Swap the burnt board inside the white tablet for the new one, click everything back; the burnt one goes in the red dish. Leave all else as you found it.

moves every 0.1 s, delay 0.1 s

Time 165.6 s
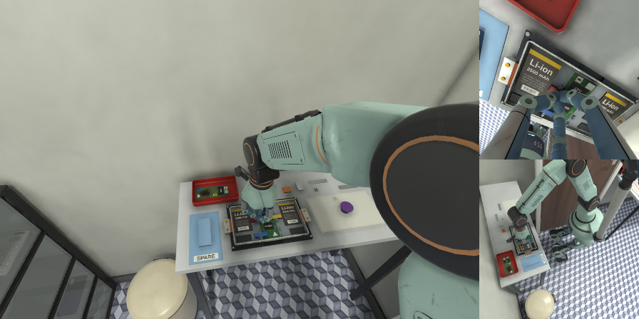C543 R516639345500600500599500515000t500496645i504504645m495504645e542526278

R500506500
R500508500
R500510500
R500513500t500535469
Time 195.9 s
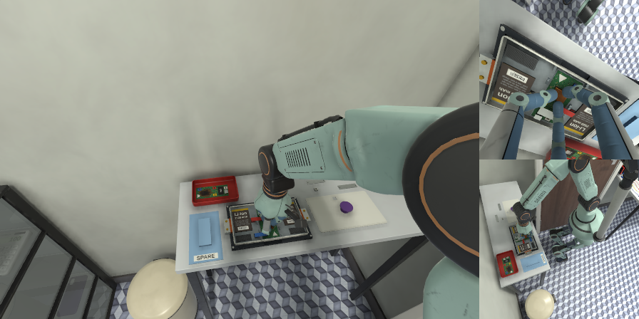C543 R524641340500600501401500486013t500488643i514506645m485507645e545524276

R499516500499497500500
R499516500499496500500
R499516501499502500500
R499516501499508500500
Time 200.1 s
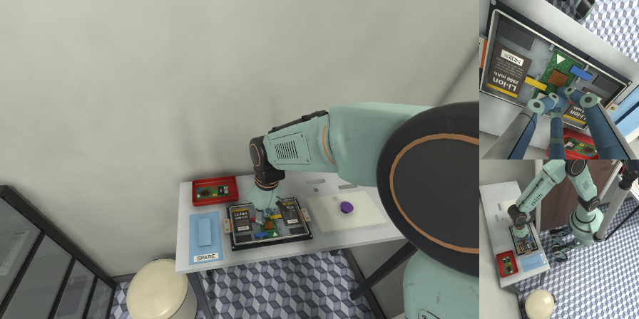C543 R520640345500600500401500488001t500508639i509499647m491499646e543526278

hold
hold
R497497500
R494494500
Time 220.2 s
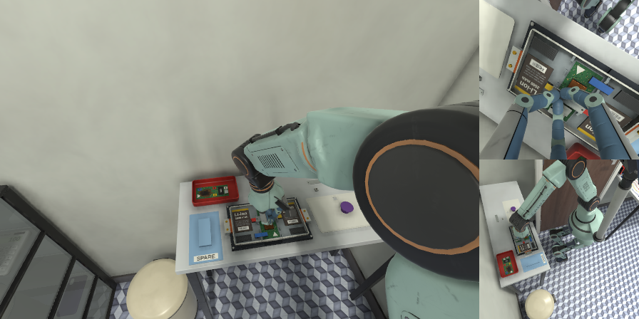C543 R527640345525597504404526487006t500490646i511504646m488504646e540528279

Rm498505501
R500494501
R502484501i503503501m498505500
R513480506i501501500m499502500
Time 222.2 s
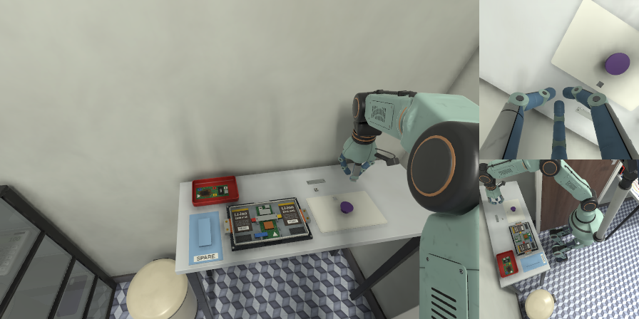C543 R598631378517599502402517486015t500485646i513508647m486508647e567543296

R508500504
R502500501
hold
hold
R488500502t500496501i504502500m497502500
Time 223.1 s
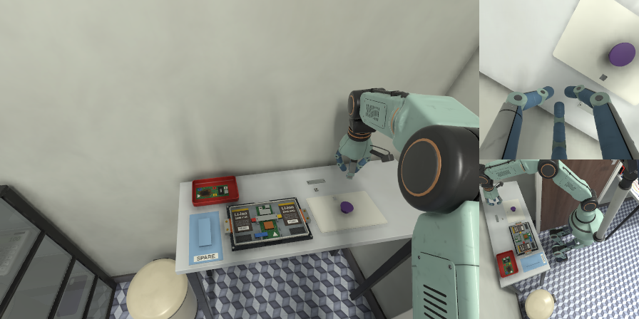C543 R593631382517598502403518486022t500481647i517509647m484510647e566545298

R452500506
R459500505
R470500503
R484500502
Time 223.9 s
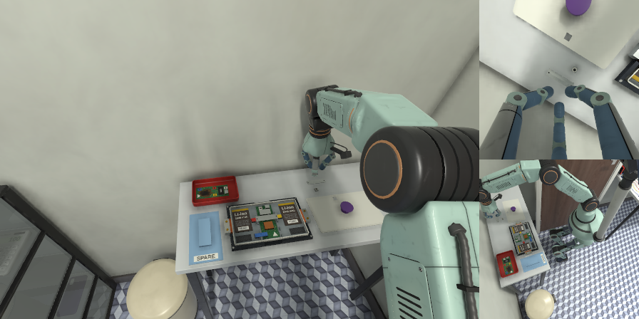C543 R568631385517598502402517486022t500481647i517510647m483510647e555546300

R513516499500498500500
R516521499500498500500
R516523499
R511521499500499500500
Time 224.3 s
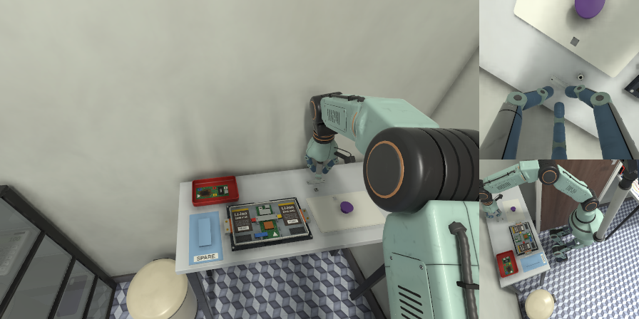C543 R573636384517598502403517484022t500481647i517510647m483510647e557547300

R504516499
R501508500
hold
hold
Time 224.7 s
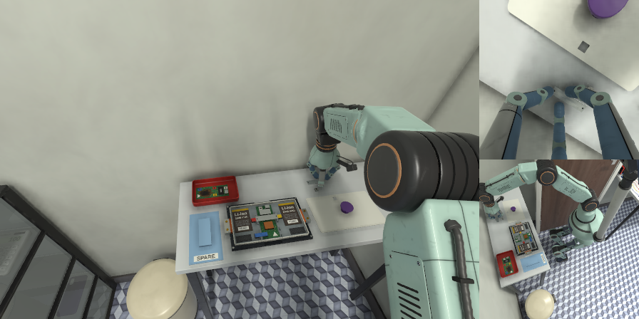C543 R576643384517598503403517483022t500481647i517510646m484510646e559550302

Rt500506499i496498500m503497500
hold
Rt500506500i496498500m504498500
Rt500504500i496498500m504498500
Rt500504500i496498500m504498500
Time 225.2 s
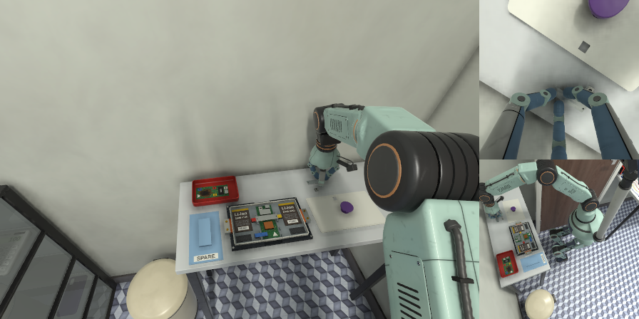C543 R576643384517599503403517483013t500487646i513508646m487507646e559550302

Rt500505500i496498500m504498500
Rt500505500i496498500m504498500
Rt500505500i495497500m505498500
Ri494497499m506498499
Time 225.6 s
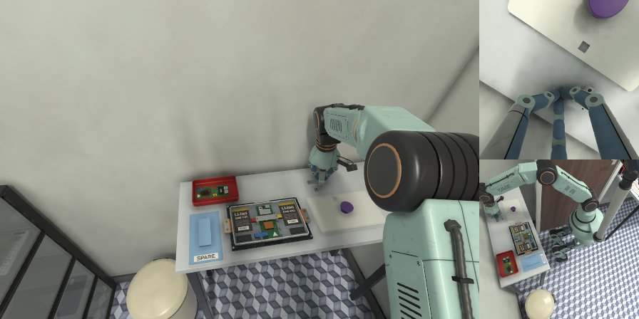C543 R576643384517599503403517483005t500493647i511506647m489506647e559550302

R500500500t500501500i497499499m503499499
R500496499t500503498i493497496m507497496
R497484496t500506496i489495493m511495493
R491473491501500499500m511495494
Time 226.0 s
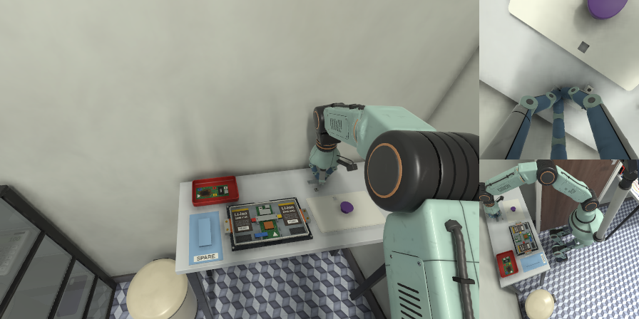C543 R576642384517599503403517483003t500495647i511505648m489505648e559549301

R480478478t500502499i494498497m506498497
R470490466500501498500i493498497
R464496461
R463498460500501498500
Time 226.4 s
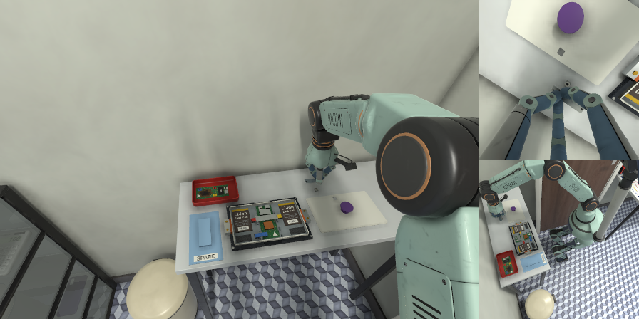C543 R567634375519598504403519484002t500496646i511504647m489504647e555538293

R464500460500501498500
R464500461499500498500
R463500460499500498500
R464500460500501498500
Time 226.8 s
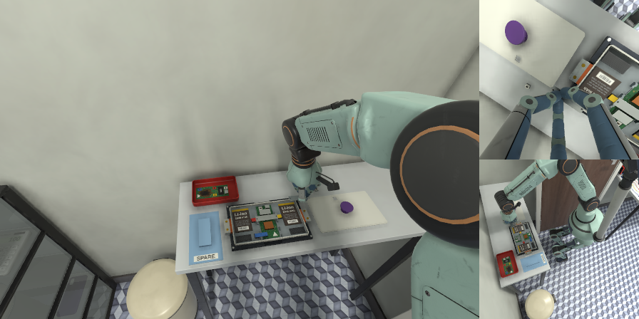C543 R551634357522597504404523485002t500496646i511504647m489504647e549528281

R464500460
R466499463500501499500
R470500467
R477500474499500499500
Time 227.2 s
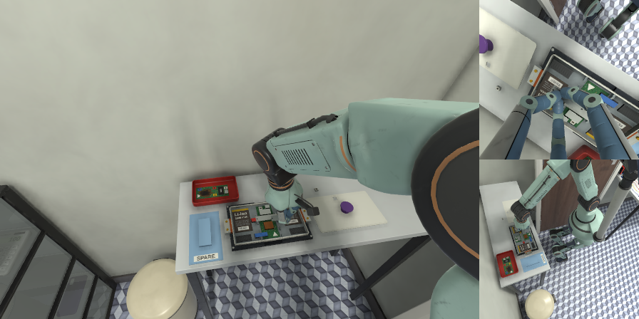C543 R535634340525597505404525486002t500496646i511504647m489504647e545522272

R488500487
hold
hold
R500500500
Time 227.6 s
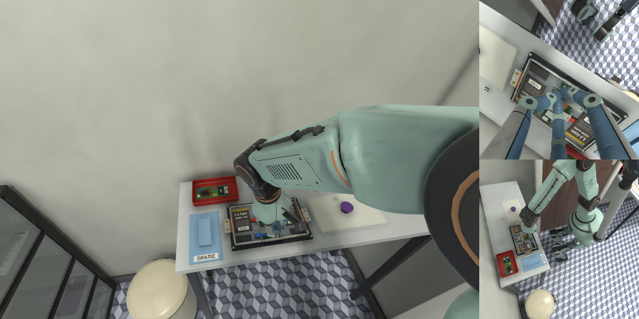C543 R529634333526596504405526486002t500496646i511504647m489504647e543520269

hold
hold
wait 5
R499507501
R499514501
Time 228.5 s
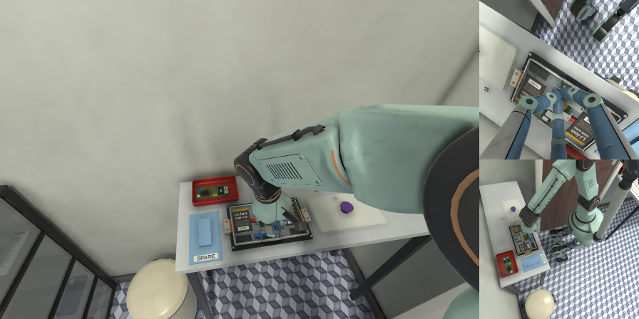C543 R529634333526597504404526486002t500496646i511504647m489504647e543520269

R499515501
R500511500
R500506500
hold
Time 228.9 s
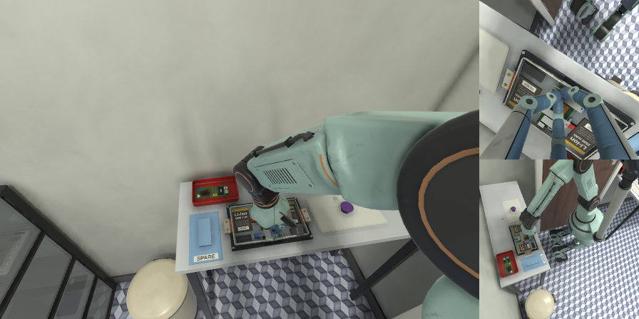C543 R528639333526597504404526486002t500496646i511504647m489504647e542522272

hold
hold
R500501499
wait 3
R500503499
R500505499
R500507500m507499497
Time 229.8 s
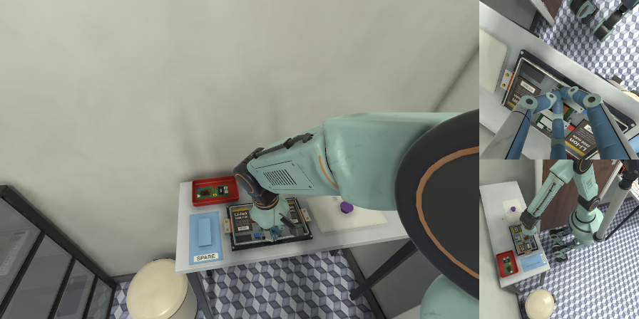C543 R528640333526597504404526486002t500495646i510503647m489503647e542522272

R501508500
R501510500
R501512500i493500498
R502513500
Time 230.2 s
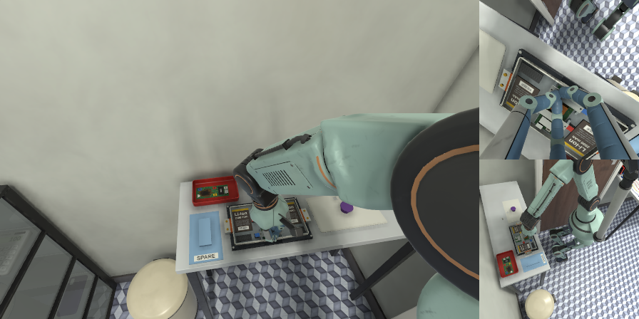C543 R528640334526597504404526486002t500495646i511501646m489502646e541523273

R502515500t500506497i490499496m510499496
Ri489499496m511498496
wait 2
R502512500
R502510500
R502507500
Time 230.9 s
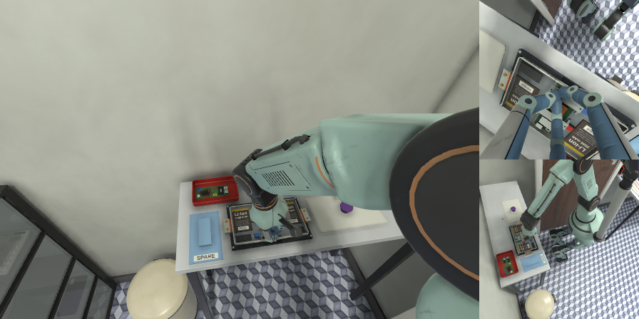C543 R528640334526597504404526486002t500494646i511501646m489501646e541523273

R502504500
R502502500t500506497
R502500500
R501500499
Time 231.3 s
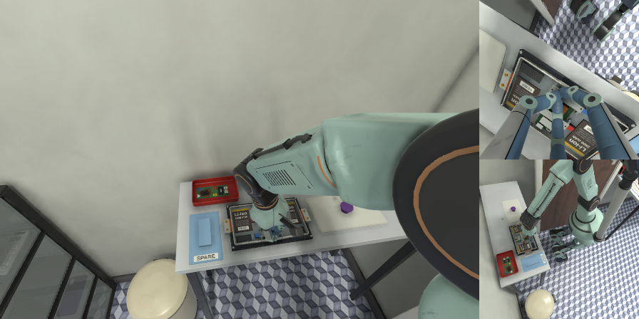C543 R528640333526597504404526486001t500496646i511503647m490503647e542523272

R501500499i489497495
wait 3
Rt500501499i492498496m508498496
Rt500494500i498502498m502502498
Rt500489500i502504499m498504499
Rt500490501i503504500m497504500
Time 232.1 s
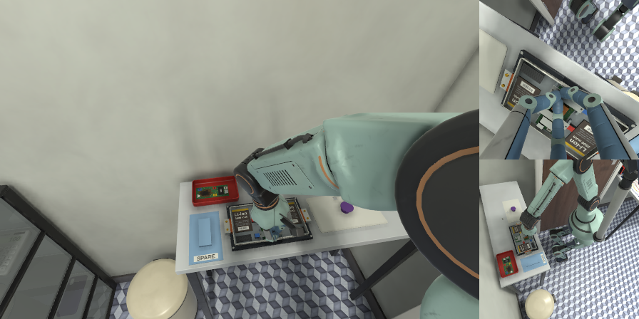C543 R528640333526597504404526486003t500494646i510504647m489504647e542522272

Ri504504500m497504500
R499499500500500501500i502502501m498504501
R500494501499500504500
R501489501499500507500m500501500
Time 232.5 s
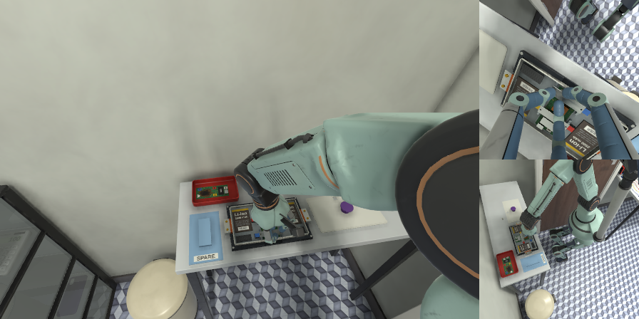C543 R528640333525597504404526486014t500485646i513507646m486508646e542522272

R501487501499500510500m500499500
R501488501498500512500
R501490504497500513500
R500491506498500512500
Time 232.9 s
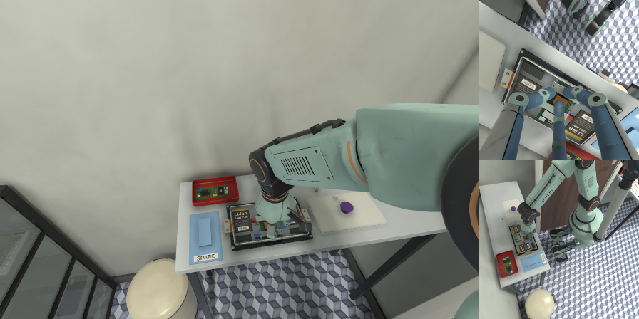C543 R528635334512599502402512486015t500484647i514508647m486508647e546520268

R500494505499500508500
hold
hold
hold
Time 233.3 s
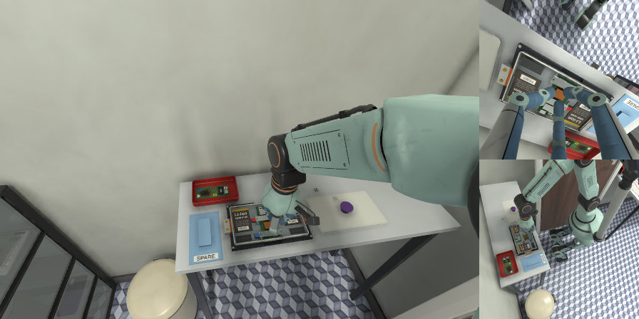C543 R528632335500600500401500486015t500484647i514508647m486508647e548519267

Rt500491503i508504502m492505503
Rt500469507i527515506m474516507
Rt500449503i545526503m455526503
Rt500450497i547527497m453527497
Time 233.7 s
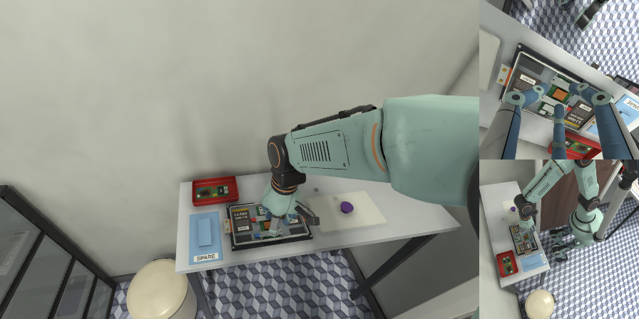C543 R528632335500600500401500486055t500463653i530517652m470517652e548519267

Rt500465493i533519493m467519493
hold
Rt500493498
hold
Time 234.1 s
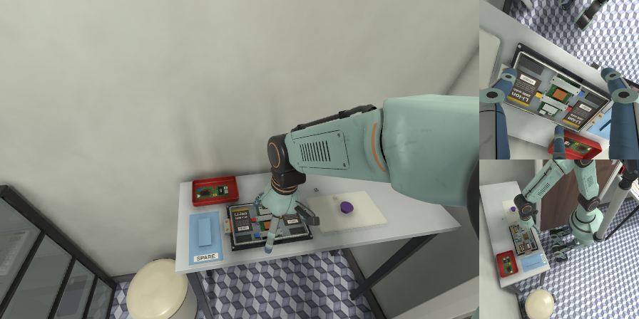C543 R528632335500600500401500486142t500419647i570540647m430540647e548519267

Rt500501500i499500500m501500500
R505500505t500515500i489494500m510494500
R513501513t500513500m510494500
R522502522500507500500t500510499i491494499m509495499
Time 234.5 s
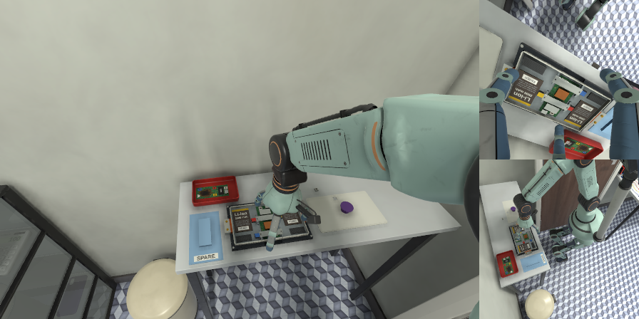C543 R530632337500600500401500485131t500427647i564537647m436537647e549519268

R529502529500517500500t500505499i491494499m509495499
R532502531500527499500t500504500i490494500m510495500
R530503529500535499500t500505500i489494500m510494500
R528503528501540499500t500506500i489494500m511494500
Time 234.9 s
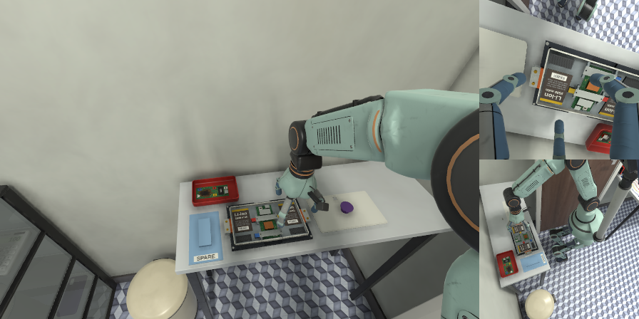C543 R542633349500600499401500516107t500435647i552530646m447531647e551523275

R526502526501541499500t500508500i489494500m510494500
R525502525500541500500t500508500i489494497m510494499
R525502525500541500500t500509500i489494493m510494495
R526502526501540499500t500509500i488493488m510494491
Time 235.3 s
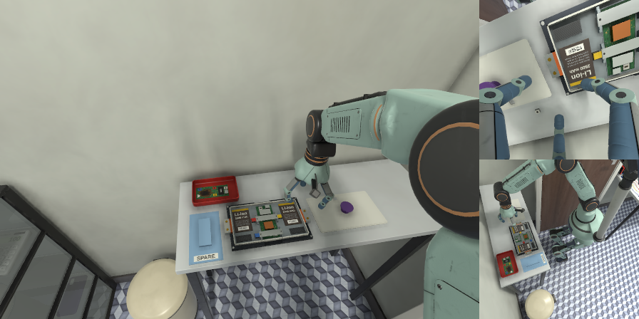C543 R554634360499600499430500571081t500445647i538522645m460523646e554529283

R528502527501540499500t500509500i489494490m512493488
R526502525500534500500t500512494i490494493m510494491
R523502523500525500500t500512490i491495497m510494495
R515502515501514499500t500512488i490494499m508495498
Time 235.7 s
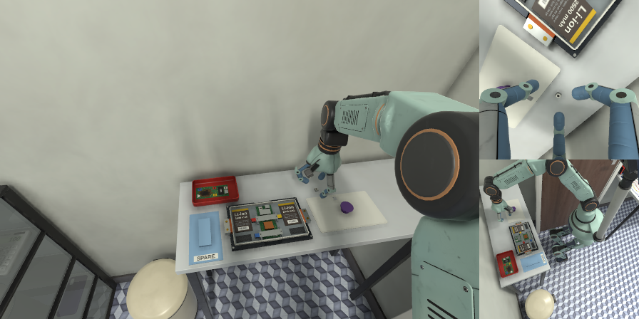C543 R566635371499600499477500597050t500459643i524514633m474515634e558537291

R507501506501506499500t500511492i495497500m510494500
Rt500509496i496497500m505497500
Rt500507499i497498500m505497500
Rt500505499
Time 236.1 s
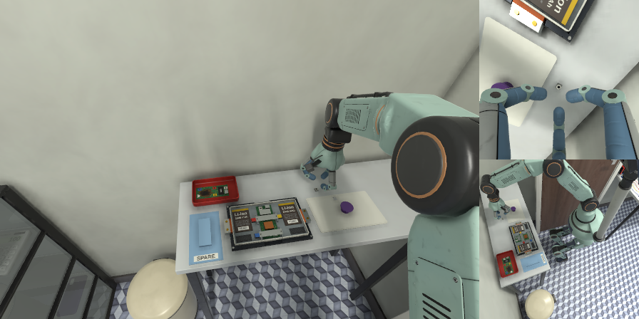C543 R569635374500600500486500599028t500473633i517510633m483510633e560540294

Rt500505500
Rt500507500
hold
R500501500t500501499i499499499m501500499
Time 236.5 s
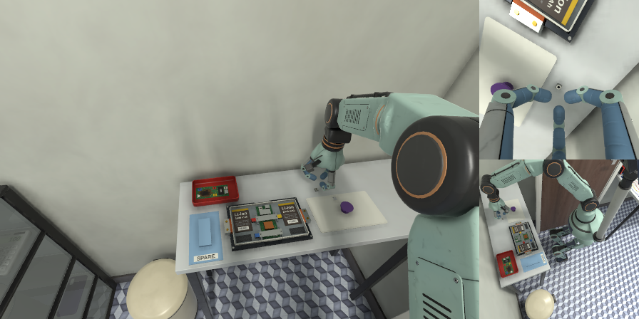C543 R569635374500600500486500599020t500480633i515508633m485508633e560540294

R500505500t500501500i499500500m500501500
R500509500500499500500t500502500
R500511500500498500500t500502500m499500500
R500513500500498500500
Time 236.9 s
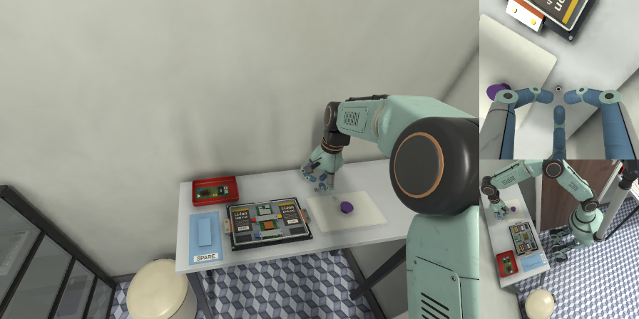C543 R569638374500600500485500599018t500482633i514508633m486509633e560540294

R500514500500498500500
R500513500i501500500
R500511500
R500510500
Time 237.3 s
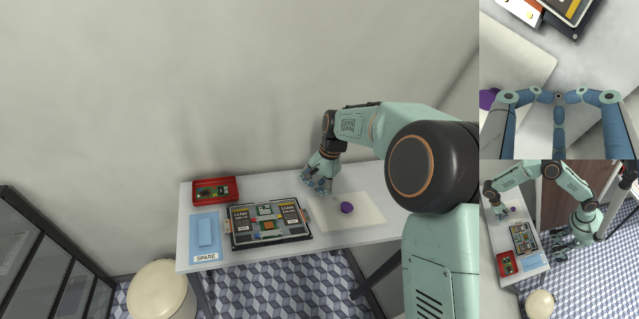C543 R569643374500600500483500598018t500483633i515508633m485508632e560542296

R500508500
R500505500
hold
hold
